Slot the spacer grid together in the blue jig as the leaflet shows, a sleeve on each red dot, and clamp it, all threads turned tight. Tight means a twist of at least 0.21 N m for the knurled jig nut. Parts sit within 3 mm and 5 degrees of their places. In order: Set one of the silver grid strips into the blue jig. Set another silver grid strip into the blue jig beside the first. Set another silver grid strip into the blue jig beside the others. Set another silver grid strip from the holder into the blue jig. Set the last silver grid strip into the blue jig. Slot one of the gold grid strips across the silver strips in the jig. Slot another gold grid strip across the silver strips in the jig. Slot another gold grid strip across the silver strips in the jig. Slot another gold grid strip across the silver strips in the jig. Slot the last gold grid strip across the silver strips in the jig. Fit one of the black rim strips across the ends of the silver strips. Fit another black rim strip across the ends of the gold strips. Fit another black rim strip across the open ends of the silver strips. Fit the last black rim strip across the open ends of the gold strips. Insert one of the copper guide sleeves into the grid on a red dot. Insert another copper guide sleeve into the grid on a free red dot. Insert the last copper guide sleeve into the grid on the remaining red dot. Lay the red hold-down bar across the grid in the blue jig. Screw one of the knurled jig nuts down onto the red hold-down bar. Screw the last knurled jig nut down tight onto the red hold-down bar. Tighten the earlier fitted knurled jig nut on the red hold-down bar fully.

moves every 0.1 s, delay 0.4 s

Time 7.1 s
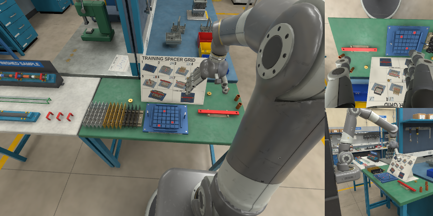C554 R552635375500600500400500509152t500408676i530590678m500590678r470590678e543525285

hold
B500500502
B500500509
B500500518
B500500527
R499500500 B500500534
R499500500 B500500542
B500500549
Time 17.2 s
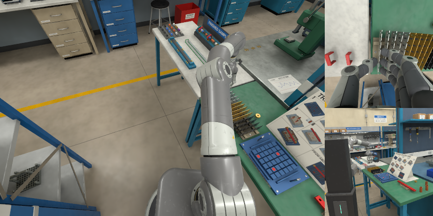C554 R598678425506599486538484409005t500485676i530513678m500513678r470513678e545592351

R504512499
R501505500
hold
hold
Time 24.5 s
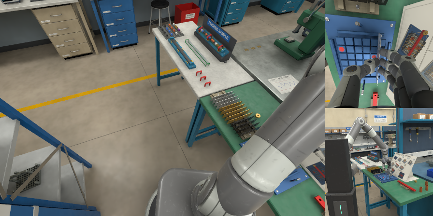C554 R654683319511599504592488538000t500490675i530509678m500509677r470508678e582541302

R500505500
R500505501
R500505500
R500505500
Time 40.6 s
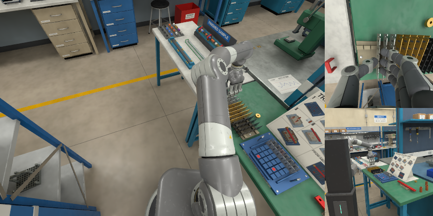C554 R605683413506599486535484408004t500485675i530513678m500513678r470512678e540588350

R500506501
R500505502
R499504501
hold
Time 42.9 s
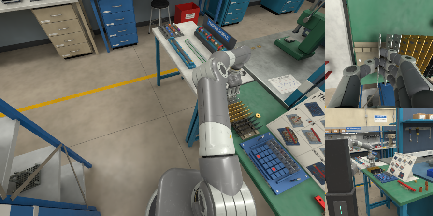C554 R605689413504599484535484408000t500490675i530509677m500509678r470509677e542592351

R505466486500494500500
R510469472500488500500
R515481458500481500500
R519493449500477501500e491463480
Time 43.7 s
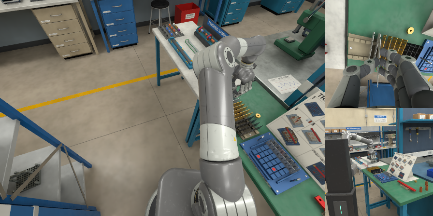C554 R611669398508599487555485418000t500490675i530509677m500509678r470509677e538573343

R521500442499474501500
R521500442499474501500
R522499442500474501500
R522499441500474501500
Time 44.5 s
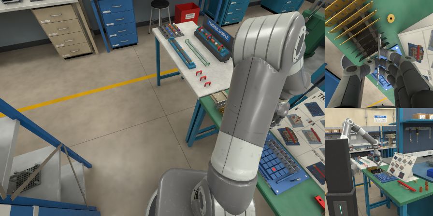C554 R630669347512599498598488484000t500490675i530509677m500509678r470509677e550541317

R514518462499483500500
R509531478500490500500
R504531491499495500500
R501523498
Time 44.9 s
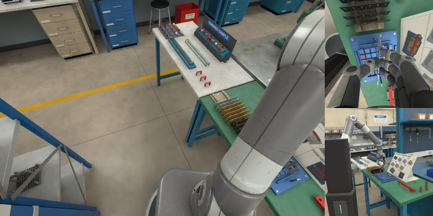C554 R640670321510599503597489523000t500490675i530509677m500509678r470509677e563533301

R499512500
R499504500
hold
hold
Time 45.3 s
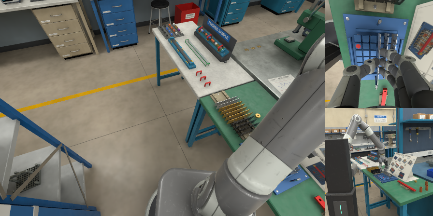C554 R643681313509599504593490536000t500490675i530509677m500509678r470509677e573536298

hold
R500501500
R500502500500500499500
R499503500
R499504500500500499500
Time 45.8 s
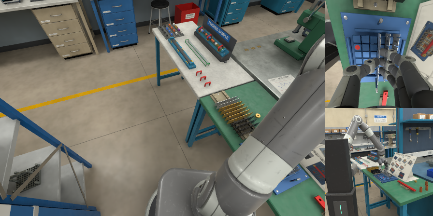C554 R643683313510599503593490536000t500490675i530509677m500509678r470509677e576537300

R500504500
R500504500
R500504500
R500504500
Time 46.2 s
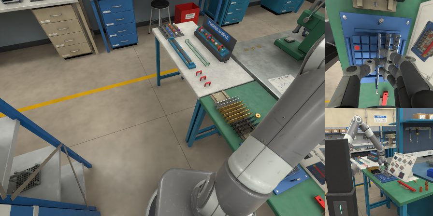C554 R643685313511599504593489536000t500490675i530509677m500509678r470509677e576538300

R500504500
R500504500
R500503500
Rt500523487i500485493m500485493
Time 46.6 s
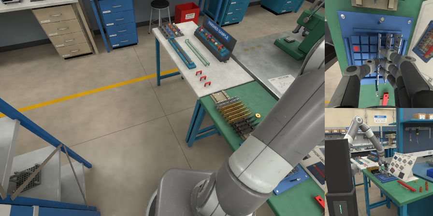C554 R643687313511599503593488536000t500490675i530509677m500509678r470509677e577539301

hold
R500501499
hold
Rt500512495i500492497m500492497r500493498
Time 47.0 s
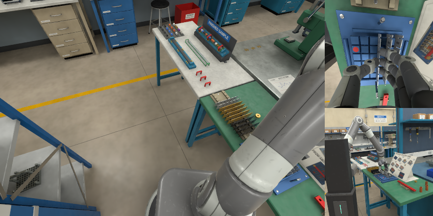C554 R643688313511599503592488536000t500490675i530509678m500509678r470509677e578539302

Rt500499500i500499500m500499500r500499500
Rt500499500i500501500m500501500r500501500
Rt500498500i500502500m500502500r500502500
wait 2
R500493500t500500499
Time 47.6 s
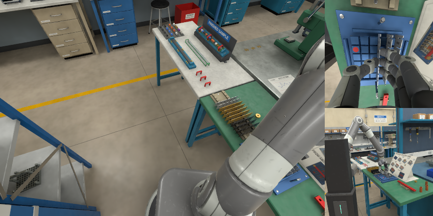C554 R643688313511599503592488536000t500488675i530509678m500509678r470509677e578539302

R500481500i500501499
R498471506500503500500
R493467517500508500500t500499501i500501500m500501500
R488473532500515500500m500502500r500501500
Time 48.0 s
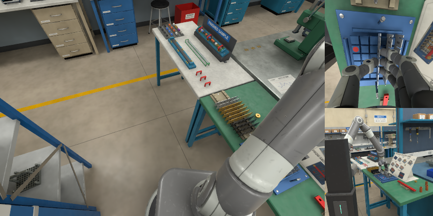C554 R643688313511599503593488536001t500487675i530511678m500511678r470511677e578539301

R483487545500521500500t500498501i500501501
R480498554500525499500r500502500
R479501559500528499500e466520542
R478500560500528500500r500501501
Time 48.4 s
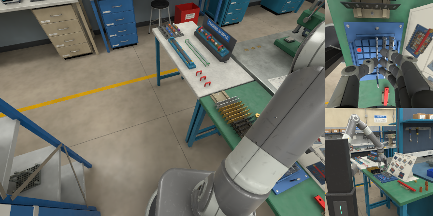C554 R641675318512599503595488528001t500487675i530512678m500511678r470511677e569535300

R477500561500528499500
R478500560500529499500
R478500560500529499500
R478500560500528499500
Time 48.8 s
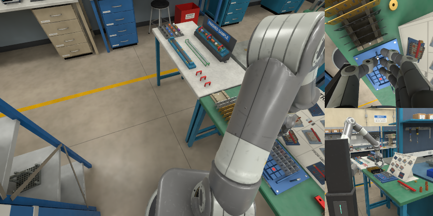C554 R632673342513599498598487488004t500485675i530513678m500513678r470513677e555539313

R478500560500528500500
R479501559500529500500
R479501559500529499500
R480504555501526499500
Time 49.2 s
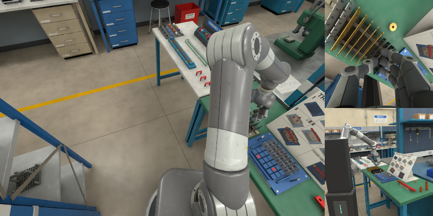C554 R622673369512599492584486447004t500485676i530513678m500513678r470513678e541553330

R483511547501522500500
R489518532501516500500
R496522516501508500500
R499518505
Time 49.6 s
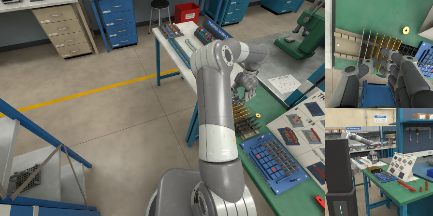C554 R612673395508599486553484417004t500485676i530513678m500513678r470513678e536571342

R501509500
hold
hold
hold
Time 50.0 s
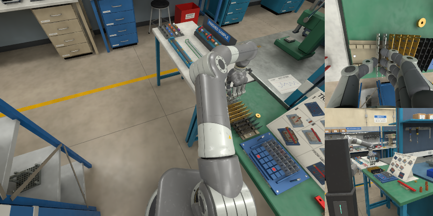C554 R607681407506599485535483408004t500485676i530513678m500513678r470513678e538585348

hold
R500506500500500501500
R500512500
R501513500500500501500
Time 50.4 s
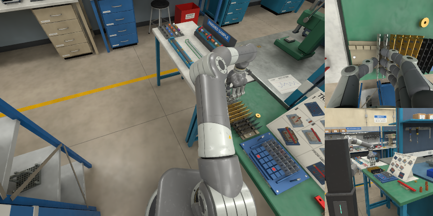C554 R608683407506599486536484408004t500485676i530513678m500513678r470513678e538586349

R500509500
R500507500
R499506500
R500505501
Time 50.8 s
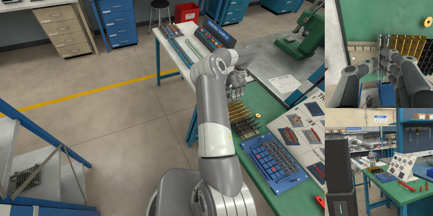C554 R608686407505599485536485408004t500485676i530513678m500513678r470513678e539587349

R500504501
hold
hold
Ri500501500
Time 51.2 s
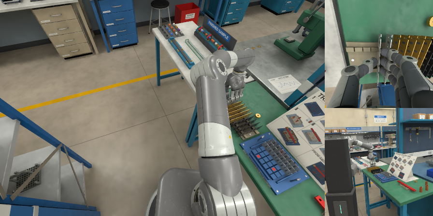C554 R607689407504599486536485408004t500485676i530513678m500513678r470513678e539589350

hold
Rt500503500i500496500m500496500r500495500
Rt500504500i500495500m500495500r500494500
Ri500495500m500495500
Rt500504501i500499500m500499500r500499500
Rt500509496i500495498m500495498r500494497
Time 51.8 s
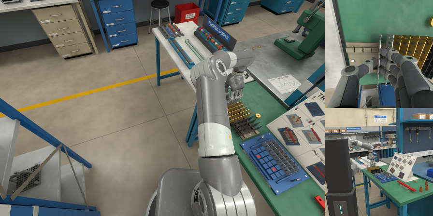C554 R607690407504599486536485408004t500485676i530512678m500513678r470513678e539589350

Rt500519490i500489495m500490495r500488494
Rt500525484i500484492m500485492r500483492
hold
Rt500525486i500484493m500485494r500483493
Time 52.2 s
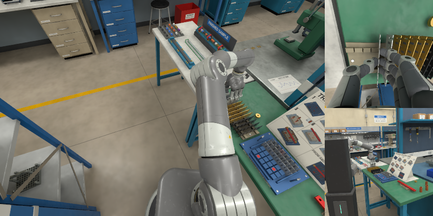C554 R608690407504599486536485408000t500488676i530510679m500510679r470510679e539589350

hold
Rr500484493
hold
R500496500
R500491500
R500485500
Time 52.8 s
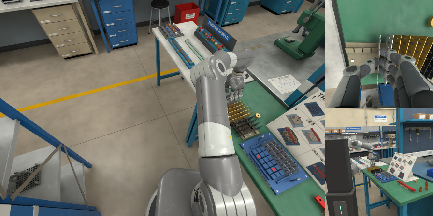C554 R607690407504599485536485408000t500490675i530508678m500508678r470508678e539589350

R500481499
R501475499
R501469497
R504467487500495500500
R508469474500488500500e491470487
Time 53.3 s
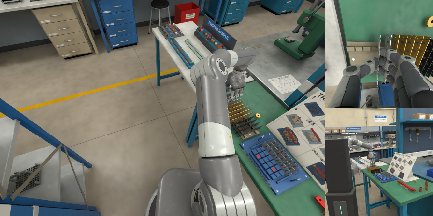C554 R608686407505599486536485408000t500490675i530508678m500508678r470508678e539587350

R512480461500482500500
R514493451500477500500
R515500445500474501500
R516500443500474501500
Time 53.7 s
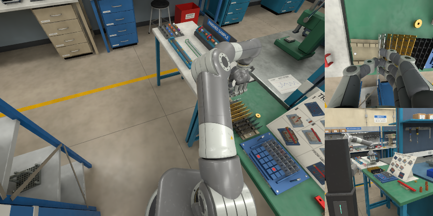C554 R608674404505599486539485409000t500490675i530508678m500508678r470508678e538579346

R517499442500474500500
R517499442500473500500
R516500443500473500500
R517500442500474501500
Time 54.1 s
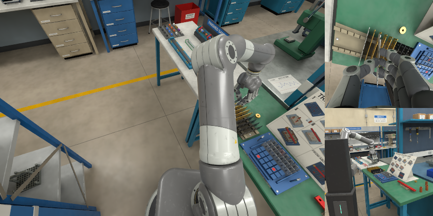C554 R615669384509599490567487427000t500490675i530508678m500508678r470508678e535563337

R517500442499474501500
R518499443499474500500
R517499443500474501500
R516500443500474501500
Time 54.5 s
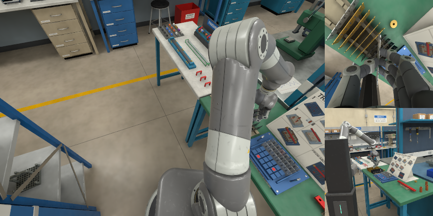C554 R622669359512599495591487460000t500490675i530508678m500508678r470508678e542546323

R516502445499474501500
R515506451499477501500
R511519466500484500500
R506531481500491500500
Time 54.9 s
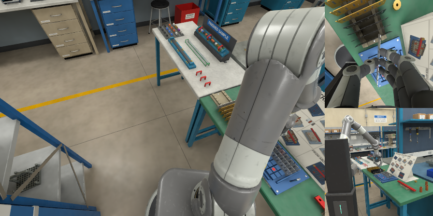C554 R630669333511599500599489499000t500490675i530508678m500508678r470508678e554535306

R502530492499496500500
R500522498
R499511500
hold
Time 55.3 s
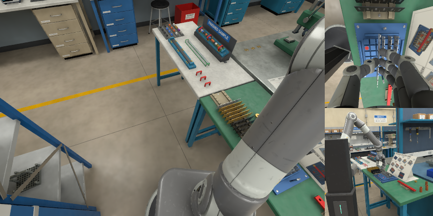C554 R636673313510599504594489532000t500490675i530508678m500508678r470508678e565531295

R500500501
hold
hold
hold
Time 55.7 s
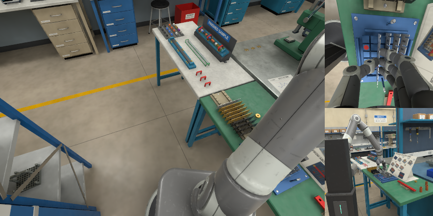C554 R637684310510599504593490536000t500490675i530508678m500508678r470508678e572535299

R500500500500500499500
R500501501500500498500
R500502502500500498500
R500504501
R500504500
R500504499
